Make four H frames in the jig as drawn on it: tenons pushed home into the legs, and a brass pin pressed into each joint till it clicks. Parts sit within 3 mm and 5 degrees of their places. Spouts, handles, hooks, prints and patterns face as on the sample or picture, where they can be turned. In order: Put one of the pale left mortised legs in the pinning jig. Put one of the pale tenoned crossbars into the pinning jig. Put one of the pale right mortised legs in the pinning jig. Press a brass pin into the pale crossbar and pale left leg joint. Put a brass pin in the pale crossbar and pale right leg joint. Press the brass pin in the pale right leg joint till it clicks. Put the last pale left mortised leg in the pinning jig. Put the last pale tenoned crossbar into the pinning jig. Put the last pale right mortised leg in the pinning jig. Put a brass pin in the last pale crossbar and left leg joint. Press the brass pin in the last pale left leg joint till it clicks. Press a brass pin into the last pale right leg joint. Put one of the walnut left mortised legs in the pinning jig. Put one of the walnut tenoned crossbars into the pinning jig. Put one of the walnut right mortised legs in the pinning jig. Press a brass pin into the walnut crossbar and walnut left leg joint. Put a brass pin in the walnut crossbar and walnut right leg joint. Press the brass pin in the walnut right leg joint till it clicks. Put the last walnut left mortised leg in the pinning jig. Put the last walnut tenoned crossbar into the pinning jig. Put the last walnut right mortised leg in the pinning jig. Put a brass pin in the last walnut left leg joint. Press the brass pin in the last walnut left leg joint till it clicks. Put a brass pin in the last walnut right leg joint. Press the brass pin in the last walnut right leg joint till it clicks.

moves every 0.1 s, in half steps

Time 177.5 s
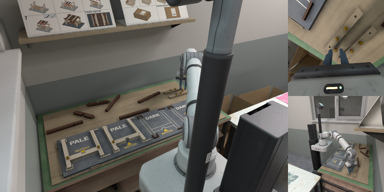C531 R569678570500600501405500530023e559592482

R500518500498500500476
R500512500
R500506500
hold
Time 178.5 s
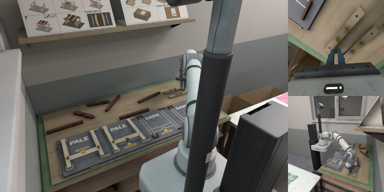C531 R569678570500600500405500530010e559593482

R488440481
R476438462
R459454437
R447478418
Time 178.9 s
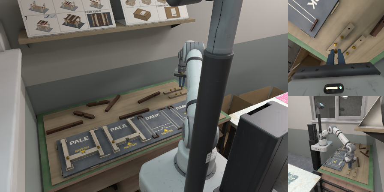C531 R563668561500600501405500530010e556578477

R439494408
R438498405
R436500403
R438500404
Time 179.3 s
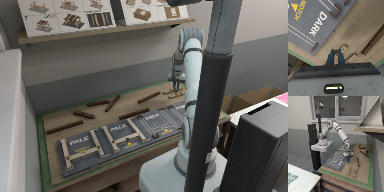C531 R550668542501600501405500530010e550560466

R438500404
R438500404
R438500404
R440498404
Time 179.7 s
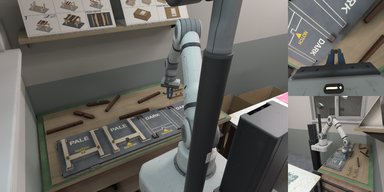C531 R538668522500600501405500530010e543548456

R440498406
R438500405
R438500405
R438500404
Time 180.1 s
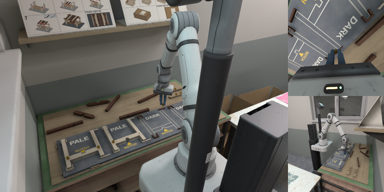C531 R525668503500600501405500530010e537540445

R440498406
R438500405
R438500405
R438500404
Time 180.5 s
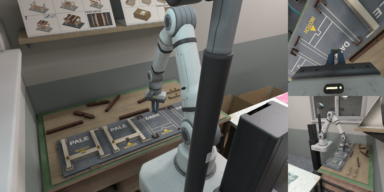C531 R512669484500600501405500530010e531535435

R440498404
R440500406
R437500407
R439502408
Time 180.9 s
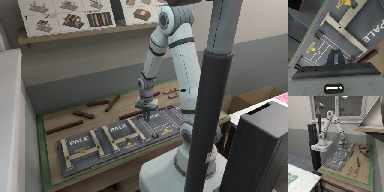C531 R502669467500600501405500530010e525531425

R446506416
R455510430
R468512453
R482510473
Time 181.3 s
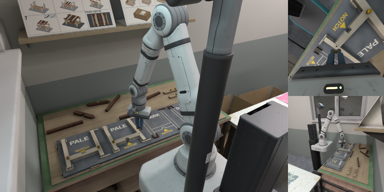C531 R492670452500600501405500530010e520530419

R492508490
R497504497
hold
hold
hold
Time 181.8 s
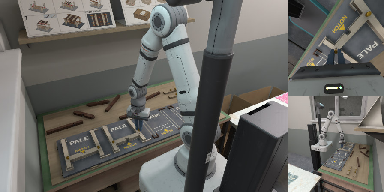C531 R491672451500600500405500530010e519531419

R500508500502498500500
R500514500
R500516500
R500512500
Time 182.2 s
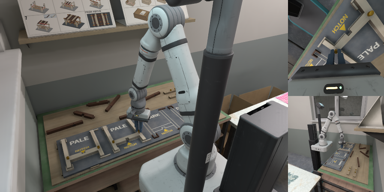C531 R491674451499600501404499529010e518532421

R500514500
R500518500
R500522500
R500524500
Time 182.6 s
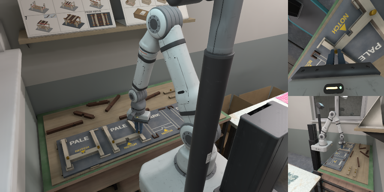C531 R491676451499600501404499529010e516533422

R500522500
R500516500
hold
hold
R498506500
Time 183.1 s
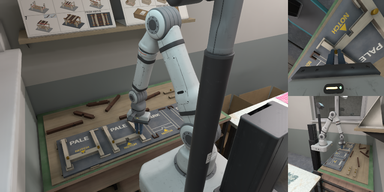C531 R491677451499600501404499529010e515534423

R499500498500500500510
R499500498500500500508
hold
R498500500
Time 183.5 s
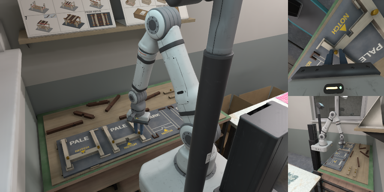C531 R491677451500600501404499529018e515534423

hold
hold
R500496500
R500486500
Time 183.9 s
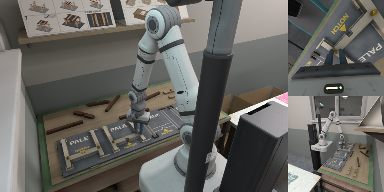C531 R491677451499600501404499529018e515534423

R499476504
R492472519
R479476538500500500512
R465486564
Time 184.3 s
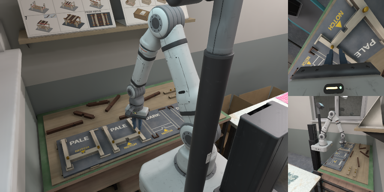C531 R488672456499600501404499529018e517532421

R454496584
R447500596
R446500600
R446500598
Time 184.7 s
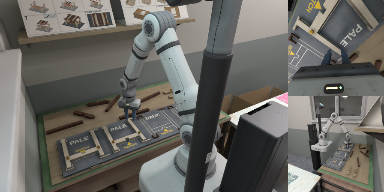C531 R477671475500600501404499529030e513538430

R446500598
R446500598500502500500
R446500598
R444500598
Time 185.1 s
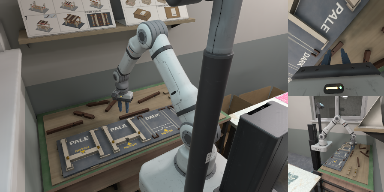C531 R468671493500600500405500530030e507547441

R444500598
R446500598
R446500598
R446500598
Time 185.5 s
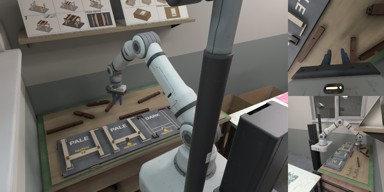C531 R455671516500600500405500530030e501560451

R447504596
R453512588
R460520573
R472524551
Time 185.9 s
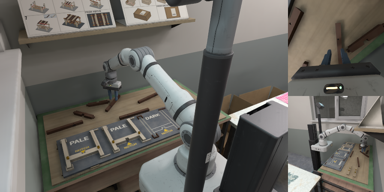C531 R447673531500600500405500530030e496579461

R483522529
R493514513
R499506504
R500502500
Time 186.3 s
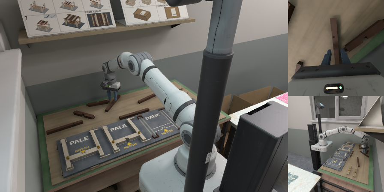C531 R445677535500600501405500530030e494585463

hold
hold
hold
R500512500
R500526500
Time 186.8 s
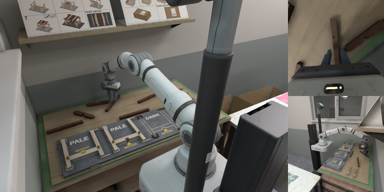C531 R445677535500600501405500530030e494586463

R500534500
R500528500500502500470
R500518500
R500510500
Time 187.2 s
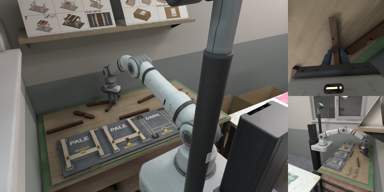C531 R445683535500600501405500531029e493589464

hold
hold
hold
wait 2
R500482498
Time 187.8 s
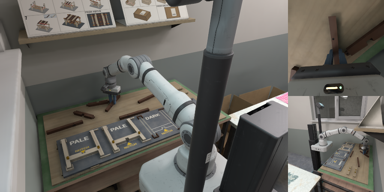C531 R445684535500600501405500531016e493589464

R503462497500498500500
R514448483500494500500
R530450466500488500500
R550466444500480500500
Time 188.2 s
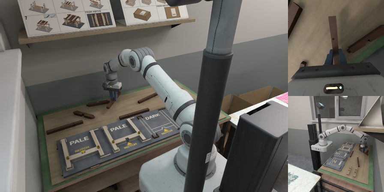C531 R449675530500600501403499526016e496580461

R567484425500474500500
R575496415500470500500
R578498413500470500500
R578500411498470500500
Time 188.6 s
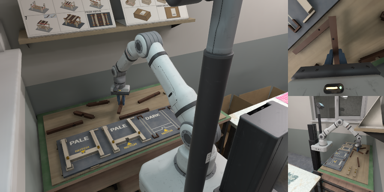C531 R464674513499600502400499505016e503560453

R578500411498470500500
R578500413499468498500
R578500413499468498500
R578500413499470498500
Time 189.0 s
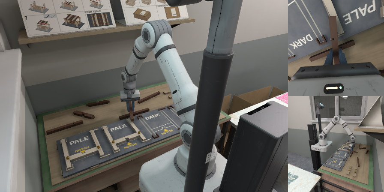C531 R478674498500600501401500485016e511548444

R576500413500470500500
R576500413500470500500
R575502415498470500500
R569504424498474500500
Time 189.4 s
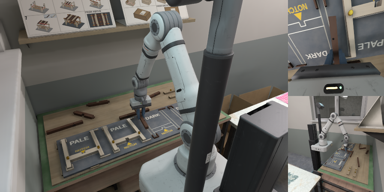C531 R493674480499600501406500465016e519539436

R558508435498478500500
R539512456500484498500
R522512476
R508508492500496500500
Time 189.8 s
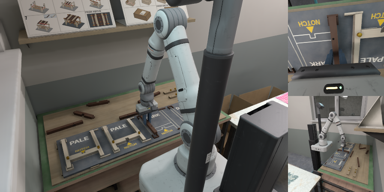C531 R502677470500600501411500454016e522536433

R503504497
hold
hold
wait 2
R498506500
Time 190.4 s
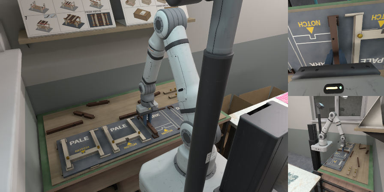C531 R502677470499600501411500453016e522536433

R498512501
R498516501500502500500
R500516500
R500514498
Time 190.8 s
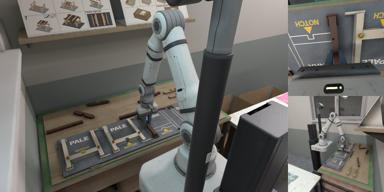C531 R502680470499600501411500454016e521538435

R500514500500500498510
hold
R500500500500500500500
hold
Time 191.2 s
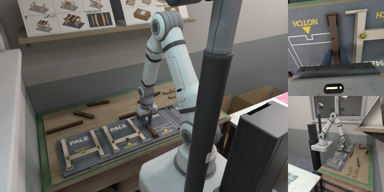C531 R502682470500600501411501454026e520539436

hold
hold
R500486498
R498472500
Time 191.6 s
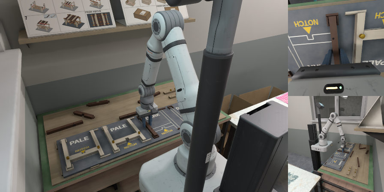C531 R502680470500600501411500454026e520538436

R480464506500496500500
R458468513500490500511
R427482522500484500500
R405492529500480500500
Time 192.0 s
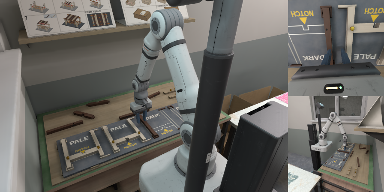C531 R491675473500600501415500447035e519537432

R393500535500476500500
R391500534500476500500
R389500534500476500500
R389500534500476502500
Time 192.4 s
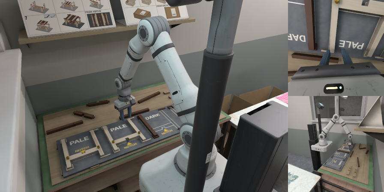C531 R469674480501600501425501434037e508543435

R389500534500476502500
R391500534500476502500
R391500534500476500500
R391500534500476500500
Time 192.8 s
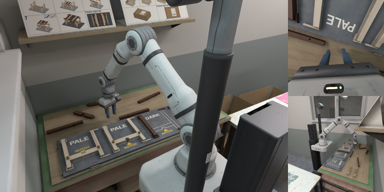C531 R447674487500600500438501422037e496552438

R389500534500476502500
R390500532501476502500
R392500532501476502500
R394502533502478500500
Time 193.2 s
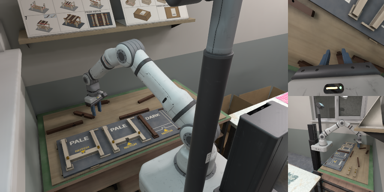C531 R425674494500600501452500412037e485565441

R403506531500480500500
R418510526500482500500
R445510518500488502500
R469510509501492502500
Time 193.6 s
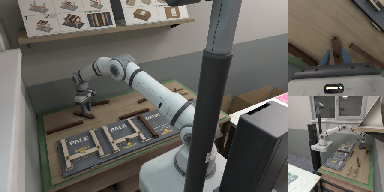C531 R410676499500600500461500408037e476582444

R487506505
R495504503
hold
hold
hold
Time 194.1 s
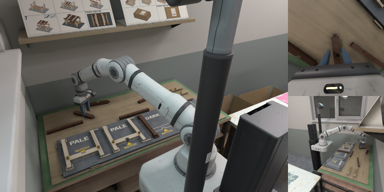C531 R409677499500600501462501407037e475584445

R500512500
R500526500
R500532500
R500528500500502500462
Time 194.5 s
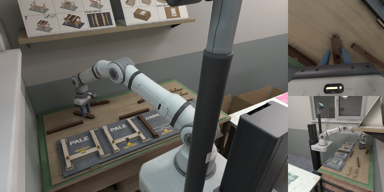C531 R409680499500600501462501407037e475586445

R502520500
R500510500
R500502500
hold
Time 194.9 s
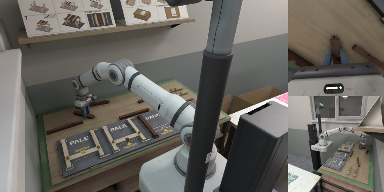C531 R409684500500600501462501408025e474588446

hold
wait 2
R502478499
R504458499500498500500
R522436495500494500500
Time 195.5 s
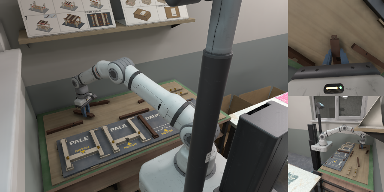C531 R409681499500600501462501408024e475585445

R545436490500490500500
R578452483500486500500
R602476476498480500500
R615494475498476500500
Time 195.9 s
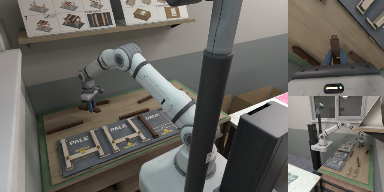C531 R423671496499600501471501404024e484568442

R618498476500476500500
R619500474500476498500
R617500474500476498500
R617500474499476498500
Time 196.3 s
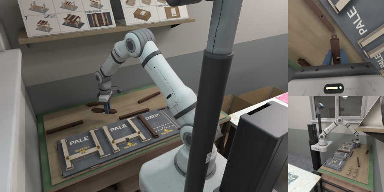C531 R447671491499600501488501401024e496553439

R619498474498478500500
R619498474500478500500
R617498474500476500500
R617500474500476498500
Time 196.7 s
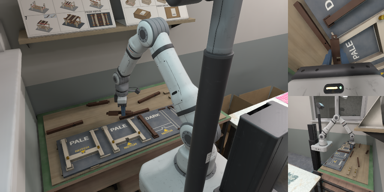C531 R468671486499600501503501400024e509543437

R617500476500476498500
R618500476500476498500
R617498474500476498500
R617500474500476498500
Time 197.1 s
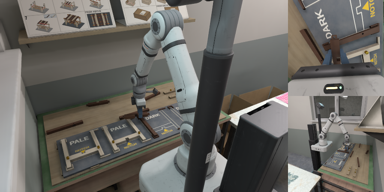C531 R495671481499600501522501402024e521537434

R617500474500476500500
R617502476498478500500
R615504475499478498500
R603512479500480498500
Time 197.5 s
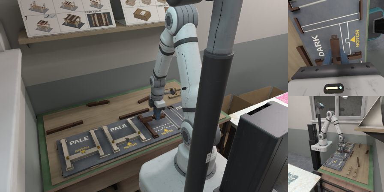C531 R518672475499600500537501407024e533533432

R586518483500482500500
R560524489500488500500
R534524494500492498500
R513516497
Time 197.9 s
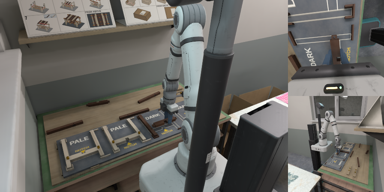C531 R532676472499600501546501411024e539533435

R504508499
hold
hold
hold
hold
